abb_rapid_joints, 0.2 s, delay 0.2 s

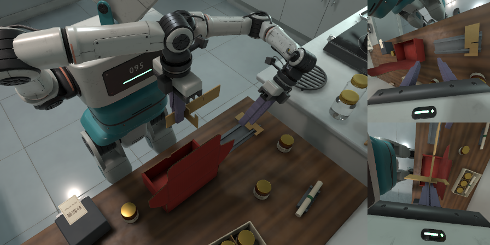R joints 144 11 -108 95 -37 84 -18, 340 3 344, 0 0 -100, 100 0 0, 2. L joints 62 70 -52 102 -64 93 -147, 393 263 173, -15 -54 -83, -4 84 -55, 58. Torso joints 348. Base. Camera 731 -290 928, -49 39 -78, 63 78 0
T_ROB_R: MoveAbsJ [144.1,10.5,-108.2,94.6,-37.4,83.9,-17.8], vmax, fine, tool0;
T_ROB_R: g_MoveTo 1.8;
T_ROB_L: MoveAbsJ [61.6,69.6,-52.4,102.2,-63.9,92.9,-147.3], vmax, fine, tool0;
T_ROB_L: g_MoveTo 58.0;
Set_torso [348.4];
Set_base [0.0,0.0,0.0];

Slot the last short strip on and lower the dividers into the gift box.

T_ROB_R: MoveAbsJ [144.2,10.5,-108.2,94.5,-37.4,84.0,-17.9], vmax, fine, tool0;
T_ROB_R: g_MoveTo 0.0;
T_ROB_L: MoveAbsJ [65.7,67.6,-62.0,99.7,-78.9,97.9,-148.7], vmax, fine, tool0;
Set_base [-0.2,0.0,0.0];
